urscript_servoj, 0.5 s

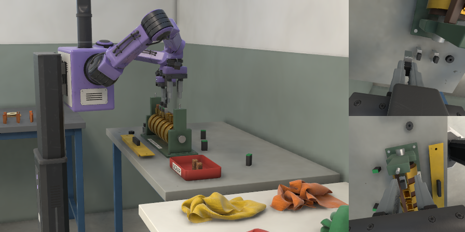R joints 144 45 49 125 -33 -88 2, 390 -161 1074, 0 -1 -100, -100 7 0, 30. L joints 109 56 67 101 -51 -98 -22, 512 272 991, -1 0 -100, -100 7 1, 12. Torso joints 781. Base. Camera -384 -2103 1356, 36 92 -17, 93 -37 0
servoj([2.5176, 0.7768, 0.8601, 2.1809, -0.5736, -1.5337, 0.0310]) # right
rq_move(173) # right
servoj([1.9007, 0.9793, 1.1728, 1.7601, -0.8845, -1.7115, -0.3858]) # left
rq_move(224) # left
set_torso([0.781])
set_base([0.000, 0.000, 0.0000])

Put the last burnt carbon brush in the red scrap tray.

servoj([2.3565, 0.3264, 1.0338, 1.9114, -0.5037, -1.3966, 0.1363]) # right
servoj([1.6720, 0.9456, 1.1466, 1.6286, -1.1095, -1.4532, -0.5600]) # left
rq_move(255) # left
